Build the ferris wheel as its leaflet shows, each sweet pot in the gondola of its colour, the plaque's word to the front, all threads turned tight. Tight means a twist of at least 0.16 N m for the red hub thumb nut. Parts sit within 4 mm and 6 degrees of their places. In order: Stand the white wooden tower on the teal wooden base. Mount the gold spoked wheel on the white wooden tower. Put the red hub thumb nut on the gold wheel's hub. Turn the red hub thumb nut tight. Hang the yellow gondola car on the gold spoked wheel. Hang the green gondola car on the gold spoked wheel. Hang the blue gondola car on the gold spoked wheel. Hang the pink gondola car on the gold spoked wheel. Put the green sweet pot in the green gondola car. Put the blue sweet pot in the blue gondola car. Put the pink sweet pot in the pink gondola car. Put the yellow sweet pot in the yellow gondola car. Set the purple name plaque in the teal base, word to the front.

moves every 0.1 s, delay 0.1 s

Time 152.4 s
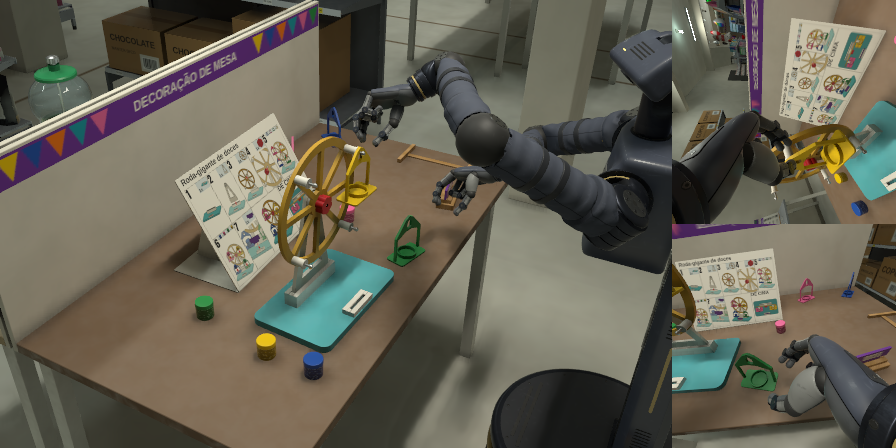C533 R570730630450575456435501576050t515514624i524579626m506579625r490540566l479539560e640721702 L519671603458571443583506445020t515471624i523436625m506435625r490460566l479461560e566639537

hold
R500500500
hold
hold
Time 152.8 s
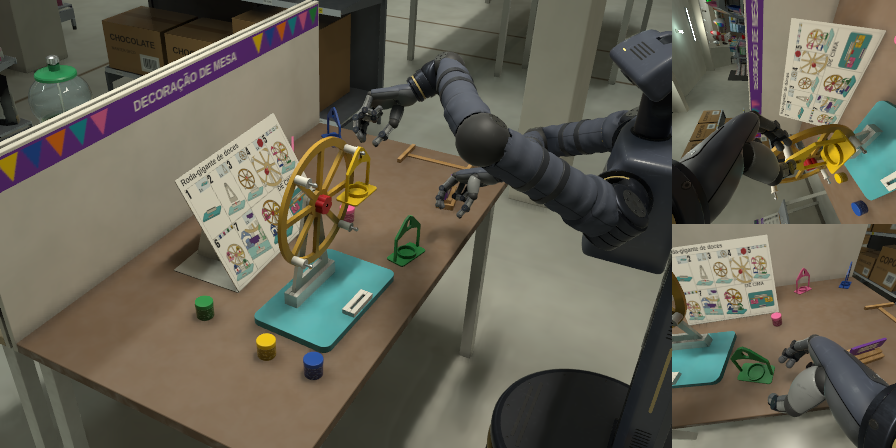C533 R572732631452576456436505577050t515514624i524579626m506579625r490540566l479539560e640722702 L519671603458571443583506445020t515471624i523436625m506435625r490460566l479461560e566639537

R490497504500497503500t500508500i500492500m500493500
R479495508499494505500t500503500i500499500m500499500
R473495511498492506500t500509499i500496499m500496499r500500498l500500498e510493511
R471496511498492506500t500504500i500494500m500495500r500500499l501500500e509493510
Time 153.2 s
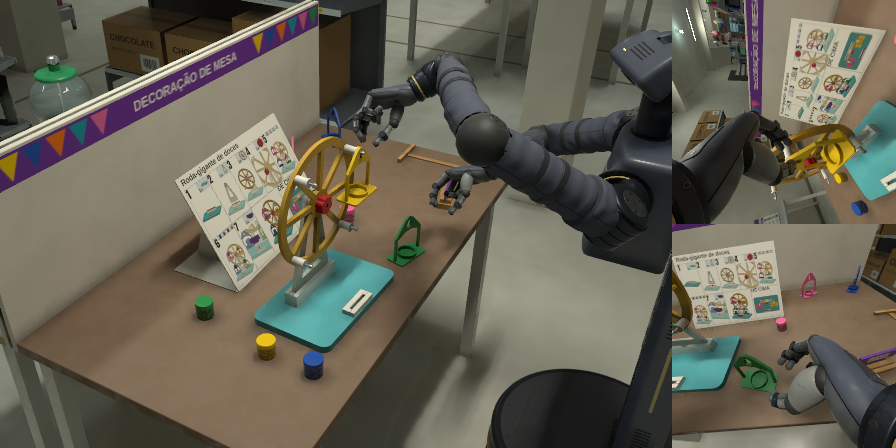C533 R566731633452573452432503573042t515518624i524575626m506576625r490540566l479539560e642721704 L519671603458571443583506445020t515471624i523436625m506435625r490460566l479461560e566639537

R477500506499494504500i500495500m500496500r499500500
R484504501499496503500t500503500i500496500m500496500r500500501l500500501
R491505497t500501500m500499500
R496503497500499501500t500508498i500495499m500496499r500500499l500500499
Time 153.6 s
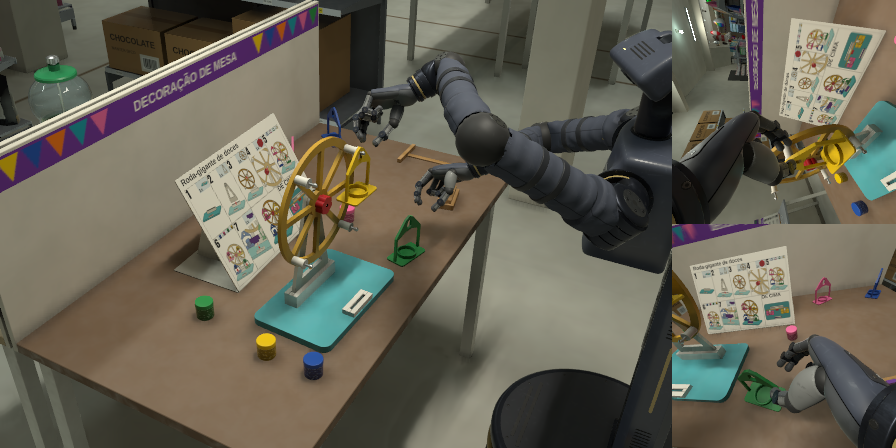C533 R557731634452570447426500567033t515523624i524570625m506571625r490540566l479539560e644720706 L519671603458571443583506445020t515471624i523436625m506435625r490460566l479461560e566639537

R499502498t500502500i500498500m500498500r500501500l501500500
Rt500505500i500498500m500498500r500500499l500500499
R500500500t500498501i500501501r500500501l500500501
Rt500504499i500497499m500498499r500500499l500500499
R499500500t500502500i500497500m500497500r500500501l500500501
